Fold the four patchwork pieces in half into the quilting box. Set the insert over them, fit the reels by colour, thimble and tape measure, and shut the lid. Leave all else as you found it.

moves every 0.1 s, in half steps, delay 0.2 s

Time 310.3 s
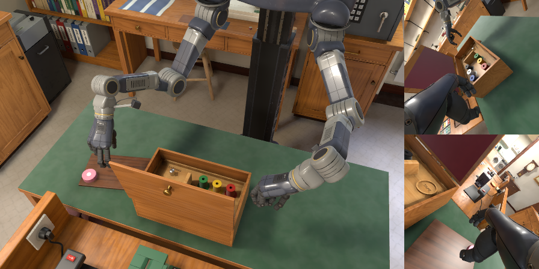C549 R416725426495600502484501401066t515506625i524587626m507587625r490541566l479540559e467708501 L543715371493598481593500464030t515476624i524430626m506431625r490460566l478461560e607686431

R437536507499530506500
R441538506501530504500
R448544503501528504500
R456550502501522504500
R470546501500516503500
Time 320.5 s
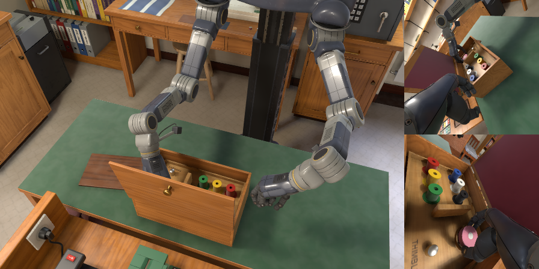C549 R463737398491599495543500410045t515514624i524574625m506575625r490543556l478542551e481707491 L544715371493598481593500464030t515476624i524430626m506431625r490460566l478461560e607686431

R500504503
R500504503
R500506503
R500508503t502515498i498493499m501491498
R500500503500500500500
hold
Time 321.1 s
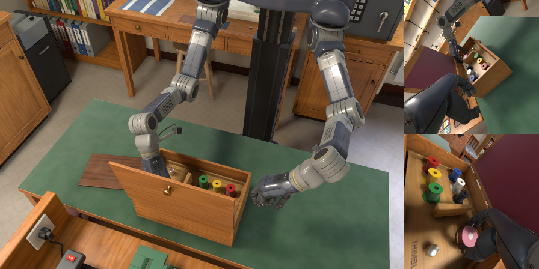C549 R463738397491599495543499410045t515514624i524574625m506575625r490543556l478542551e481707491 L544715371493598481593500464030t515476624i524430626m506431625r490460566l478461560e607686431

hold
hold
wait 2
Rt500514498i499494499m500493498
R500500503503500500500t500506499i500497499m500497499
Rt500499500i500501500m500501500
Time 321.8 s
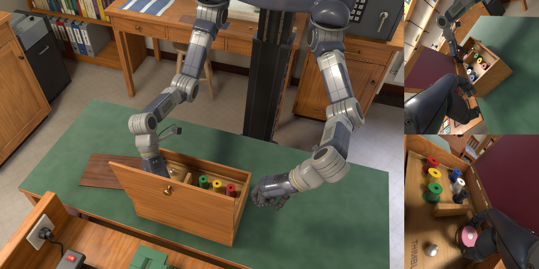C549 R463738397491599495543499410046t516514624i523574625m507574625r490543556l478542551e481707491 L544715371493598481593500464030t515476624i524430626m506431625r490460566l478461560e607686431

Rt500498500i500502500m500502500
Rt500498500i500503500m500503500
Rt500498500i500503500m500503500
Ri500503500
Rt500499500m500502500
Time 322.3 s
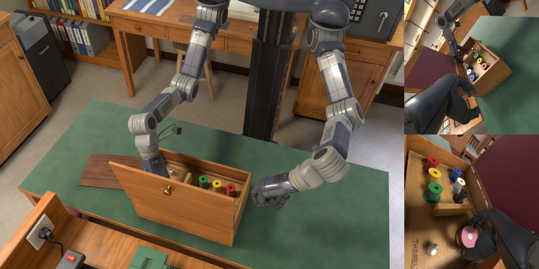C549 R462738398491599496543500410050t516511624i523576625m507576625r490543556l478542551e480707491 L544715371493598481593500464030t515476624i524430626m506431625r490460566l478461560e607686431

Rt500501500i500502501m500502501
Rm500503501
hold
Rt500501500i500499500
R502494503m500499500
R502480503i500499499m500499500
R501462504497500500500
R501442504496502498500t500501500i500502500m500502500r500498502l500499501
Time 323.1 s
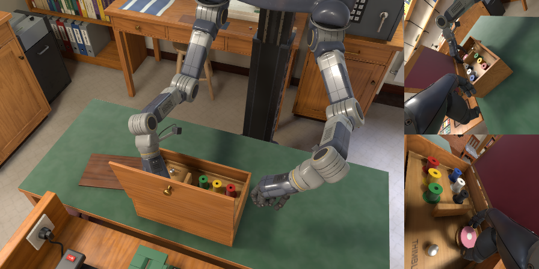C549 R463737398491599496543500410053t516511624i523579626m507579626r490543556l478542551e480707491 L544715371493598481593500464030t515476624i524430626m506431625r490460566l478461560e607686431

R501430507498506497500r500498506l500500503
R500424510498512497500t499502500r500500505l500499504
R500424513496518495500m499500500r500500503l501497504
R500426510493522495500r500500502l501498505
R497426505489526496500r500500502
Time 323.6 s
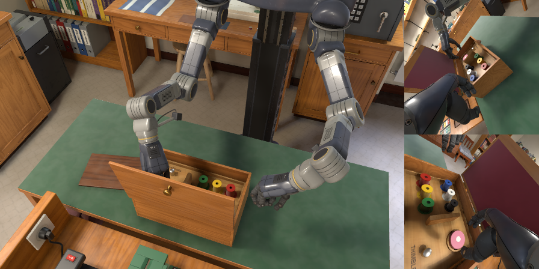C549 R463720399492599493537497407053t515512624i523580625m507581626r490541561l478541555e480704489 L544715371493598481593500464030t515476624i524430626m506431625r490460566l478461560e607686431

R496426501488528494500r500500503
R496426501487528493500l500500502
R494426499485528494500r500500502l500500501
R495426497486528496500
R493428495486528496500r500499501
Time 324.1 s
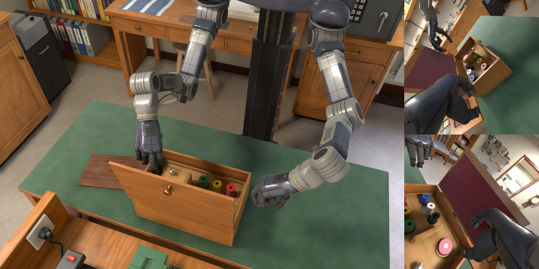C549 R462700399495599484512485402052t515513624i523580625m506580626r490541564l479539559e480702488 L544715371493598481593500464030t515476624i524430626m506431625r490460566l478461560e607686431

R492428493486526496500r500499501
R491426489488522497500
R488422482489520499500
R485424474489520499500
R482432468489518499500
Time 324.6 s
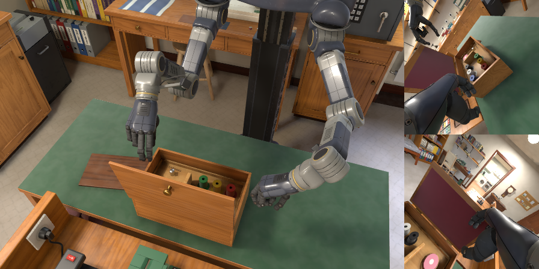C549 R460680395494596473488473404052t515513624i523580625m506580626r490540566l479539560e481696484 L544715371493598481593500464030t515476624i524430626m506431625r490460566l478461560e607686431

R481452464492516499500
R481472456493516501500
R476488447496514501500
R474498444497510500500
R477504452498508501500
